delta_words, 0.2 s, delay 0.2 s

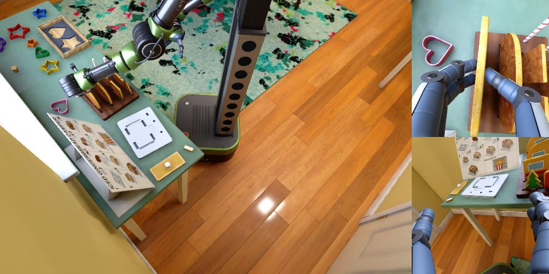R -117 1001 1002, -28 22 -93, -88 32 34, 126, tips 0 -75 146, 12 74 147, -12 74 147. L -495 1022 802, -43 80 42, 71 1 70, 5, tips 0 11 145, 12 -11 147, -12 -11 147. Base. Camera 1927, 6 88 47, 100 -7 0

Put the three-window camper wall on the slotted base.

R right 0 L right 54 up 32 near 41 tipnear 14 cw 12 tipleft 13 close 5t500486494i500510496m500510496 B500500500
